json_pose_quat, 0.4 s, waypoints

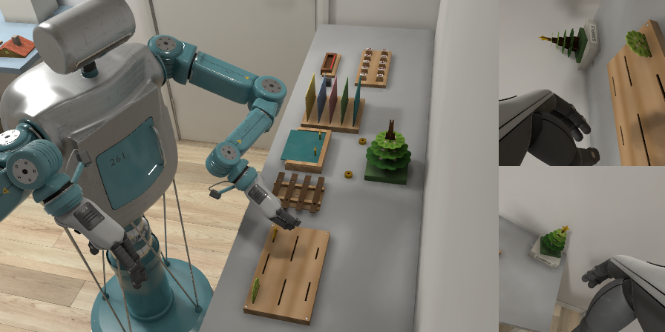R 496 -334 391, 0 0 -100, 100 0 0, 96, tips 15 -12 123, 21 106 124, 4 106 125. L 553 108 132, 36 49 -79, -88 46 -11, 22, tips 15 -28 124, 21 -65 125, 4 -65 125. Base. Camera 1097 -653 1133, -49 57 -66, 80 59 -8
{"right": {"position": [0.496, -0.334, 0.391], "rotation": [0.001, -0.707, -0.707, 0.000], "gripper": 0.096, "thumb": [0.015, -0.012, 0.123], "index": [0.021, 0.106, 0.124], "middle": [0.004, 0.106, 0.125]}, "left": {"position": [0.553, 0.108, 0.132], "rotation": [0.298, -0.504, 0.802, 0.121], "gripper": 0.022, "thumb": [0.015, -0.028, 0.124], "index": [0.021, -0.065, 0.125], "middle": [0.004, -0.065, 0.125]}, "base": [0.000, 0.000, 0.000]}

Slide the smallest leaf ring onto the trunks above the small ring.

{"right": {"rotation": [0.001, -0.707, -0.707, -0.001]}, "left": {"position": [0.555, 0.005, 0.124], "rotation": [0.234, -0.711, 0.662, -0.038], "index": [0.021, -0.066, 0.126]}}
